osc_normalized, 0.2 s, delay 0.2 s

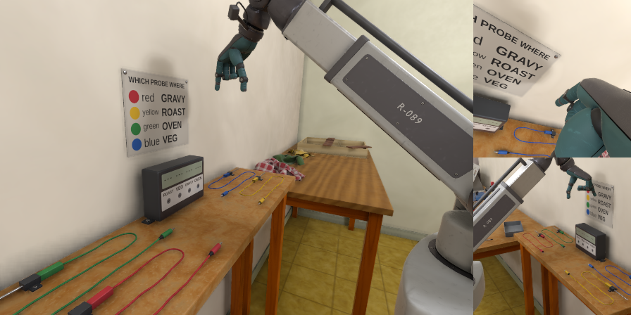R 596 162 337, 0 0 -100, 100 0 0, 65, tips 15 -10 122, 16 103 119, 6 37 87, -9 32 82, -18 33 72. Base. Camera 59 595 293, 74 -64 -22, -65 -76 3

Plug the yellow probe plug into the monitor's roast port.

[-0.007, 0.002, 0.003, 0.000, 0.000, 0.000, -0.40, 0.000, 0.000, 0.000, 0.000, 0.000, 0.000, 0.000, 0.000, 0.000, 0.000, 0.000, 0.000, 0.000, 0.000, 0.000, -0.168, 0.116, 0.000]
